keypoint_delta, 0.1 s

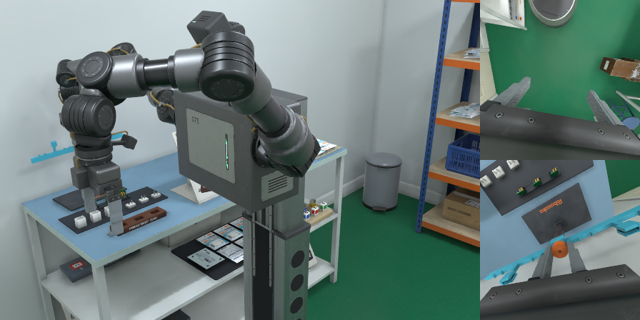R -658 668 1887, 0 100 0, -84 0 -54, 29. L -280 471 876, 0 100 0, 64 0 -77, 110. Base. Camera 1703, -1 38 93, 100 2 0

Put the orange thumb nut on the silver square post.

R501500500512501508487501493 L500500500 B500500500
